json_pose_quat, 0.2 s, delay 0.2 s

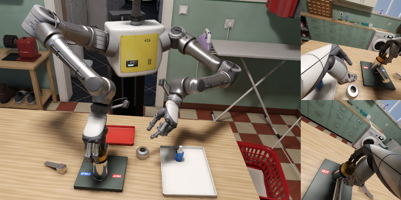R 667 -347 135, 0 1 -100, 81 -59 -1, 56, tips 13 15 134, 25 88 135, 6 88 135, -11 45 65. L 635 -129 153, -6 -70 -71, -100 8 0, 20, tips 14 -25 134, 16 -76 136, 7 -47 80, -11 -43 71. Base. Camera 1333 -454 773, -78 35 -52, 37 93 6
{"right": {"position": [0.667, -0.347, 0.135], "rotation": [0.007, -0.892, -0.452, -0.002], "gripper": 0.056, "thumb": [0.013, 0.015, 0.134], "index": [0.025, 0.088, 0.135], "middle": [0.006, 0.088, 0.135], "ring": [-0.011, 0.045, 0.065]}, "left": {"position": [0.635, -0.129, 0.153], "rotation": [0.281, 0.626, -0.680, 0.258], "gripper": 0.020, "thumb": [0.014, -0.025, 0.134], "index": [0.016, -0.076, 0.136], "middle": [0.007, -0.047, 0.080], "ring": [-0.011, -0.043, 0.071]}, "base": [0.000, 0.000, 0.000]}

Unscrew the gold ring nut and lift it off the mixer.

{"right": {"position": [0.668, -0.345, 0.136], "rotation": [0.000, -1.000, -0.007, 0.002], "index": [0.025, 0.087, 0.135], "middle": [0.006, 0.087, 0.136], "ring": [-0.011, 0.044, 0.071]}, "left": {"position": [0.636, -0.129, 0.152], "thumb": [0.015, -0.026, 0.134], "middle": [0.007, -0.047, 0.081], "ring": [-0.011, -0.043, 0.072]}}
